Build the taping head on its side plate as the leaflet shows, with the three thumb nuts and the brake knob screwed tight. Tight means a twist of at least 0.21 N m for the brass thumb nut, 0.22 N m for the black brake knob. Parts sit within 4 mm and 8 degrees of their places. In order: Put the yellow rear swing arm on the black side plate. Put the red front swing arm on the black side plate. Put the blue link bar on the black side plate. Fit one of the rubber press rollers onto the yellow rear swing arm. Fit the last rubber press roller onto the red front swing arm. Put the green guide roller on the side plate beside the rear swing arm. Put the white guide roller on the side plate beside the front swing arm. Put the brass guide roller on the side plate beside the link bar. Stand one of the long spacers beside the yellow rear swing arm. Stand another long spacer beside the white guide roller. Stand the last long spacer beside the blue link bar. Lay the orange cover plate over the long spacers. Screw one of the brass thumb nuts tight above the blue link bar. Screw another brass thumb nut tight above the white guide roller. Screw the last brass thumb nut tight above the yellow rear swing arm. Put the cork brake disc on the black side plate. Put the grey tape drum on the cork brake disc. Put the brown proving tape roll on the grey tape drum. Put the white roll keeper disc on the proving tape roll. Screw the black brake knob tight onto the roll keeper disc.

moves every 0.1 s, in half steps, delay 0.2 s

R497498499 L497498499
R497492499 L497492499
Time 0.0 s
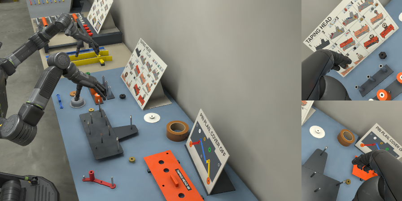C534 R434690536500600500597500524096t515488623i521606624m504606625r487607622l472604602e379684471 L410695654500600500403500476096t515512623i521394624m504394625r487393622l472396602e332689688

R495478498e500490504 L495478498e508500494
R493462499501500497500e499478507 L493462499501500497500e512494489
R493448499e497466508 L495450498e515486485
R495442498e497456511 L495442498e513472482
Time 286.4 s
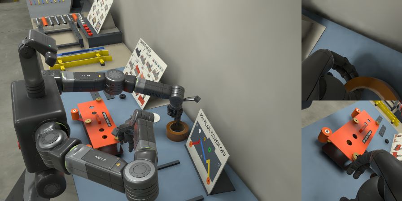C534 R476720491500600500447500584044t515517624i524576625m506576625r490540566l478539559e494667396 L537756575499598478496478403018t515469625i524436625m506436626r490460566l479461560e457687563

Lt502482494i498507497m500510496r500500497l500500498
Lt503472489i498511495m499514494
Lt503471488i498513496m499515494r500500497l501500497
Lr500500497l501499497
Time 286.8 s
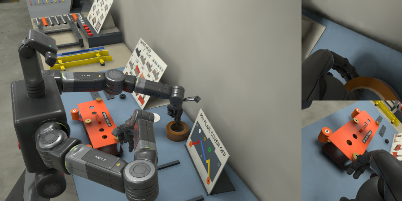C534 R476720491500600500446500584044t515517624i524576625m506576625r490540566l478539559e494667396 L537756575499598478496478403015t515468624i523437625m507437625r490460566l479461559e457687563

Lr500500497
Lr500500497l500500498
Lr500500497l500500498
hold
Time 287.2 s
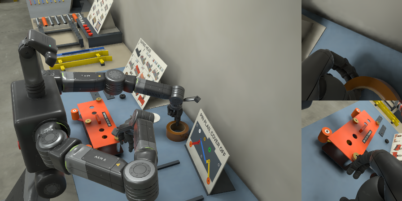C534 R476720491500600500447500584044t515517624i524576625m506576625r490540566l478539559e494667396 L537756574499598478495478403014t515467624i523438625m506438625r490460562l479460556e457687563

Lr500499497l500499498
hold
hold
Lr500499499l500499499
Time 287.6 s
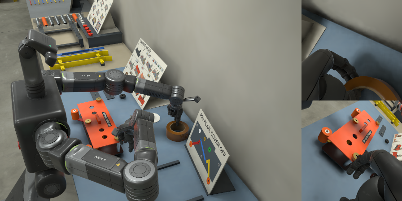C534 R476720491500600500447500585044t515517624i524576625m506576625r490540566l478539559e494667396 L537756575499598478495478403014t515467624i523438625m506438625r490460559l479460553e457687563

L495498503
hold
L495496503r499499499l500499499
hold
hold
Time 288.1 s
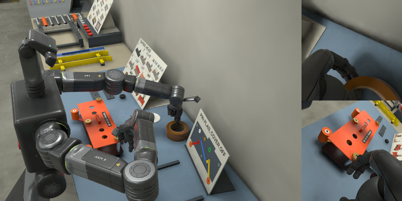C534 R476720491500600500447500584044t515517624i524576625m506576625r490540566l478539559e494667396 L536756575499598478495478403014t515467624i523438625m506438625r490459557l478459552e457687563

hold
L496478500
L496456500
L498428501
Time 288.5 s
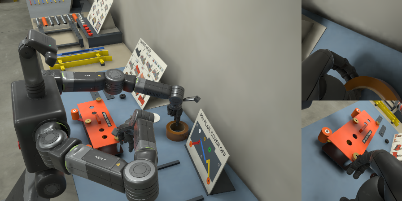C534 R476720491500600500446500584044t515517624i524576625m506576625r490540566l478539559e494667396 L536755575499598478496478403014t515467624i523438625m506438625r490458556l478458551e457686563

L496408502
L489388501
L479380502
L453400504
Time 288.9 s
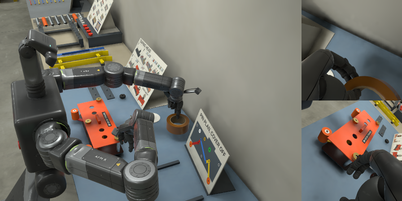C534 R476720492500600500447500584044t515517624i524576625m506576625r490540566l478539559e494667396 L536741575499598478495478402014t515467624i523438625m506438625r490458556l478458551e456680568

L426430505
L406454506
L387472507
L371488508496500502500
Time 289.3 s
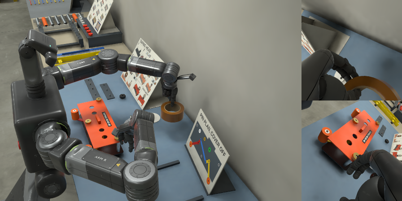C534 R476720491500600500447500584044t515517624i524576625m506576625r490540566l478539559e494667396 L528725575499598479495479402014t515467624i523438625m506438625r490458556l478458551e450669581

L358498509e407496594
L356498510e407494580
L364500508t502473489i499513495r500499500
L375502507
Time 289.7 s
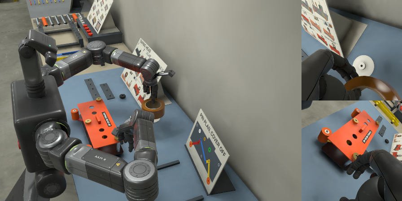C534 R476720492500600500447500585044t515517624i524576625m506576625r490540566l478539559e494667396 L501721577500598478495478403014t515467624i523438625m506438625r490458556l478458551e434667600

L403520503
L434542503
L464554501
L487552500
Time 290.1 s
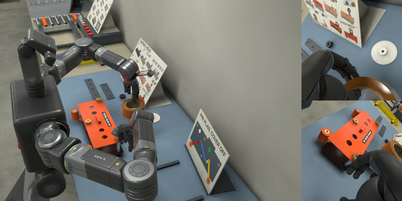C534 R476720492500600500447500585044t515517624i524576625m506576625r490540566l478539559e494667396 L480723578500598478495478403014t515467624i524438625m507438626r490457556l478458551e417668612

L497540499
L499526498
L497512499e500498500
hold
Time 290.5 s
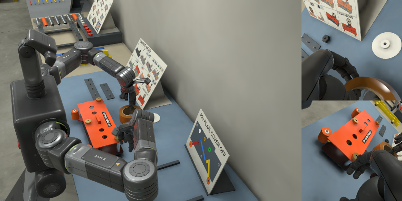C534 R476720492500600500447500585044t515517624i524576625m506576625r490540566l478539559e494667396 L476734578499597477496477403014t515467624i524438625m507438626r490457556l478458551e415673613

hold
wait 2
L499496498
hold
L501496497
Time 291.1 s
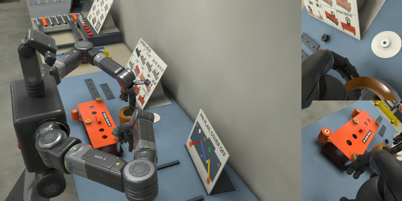C534 R476720492500600500447500584044t515517624i524576625m506576625r490540566l478539559e494667396 L476735578499597477496477403014t515467624i524438625m507438626r490457556l478458551e415673613

L501496497
hold
hold
hold
L497500499
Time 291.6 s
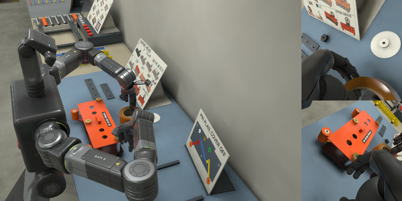C534 R476720492500600500447500584044t515517624i524576625m506576625r490540566l478539559e494667396 L477735578499597477496477403014t515467624i524438625m507438626r490457556l478458551e415673613

L499504498
L501508497499500503500
L502508499500500504500
L500508500
L497508499500500500500
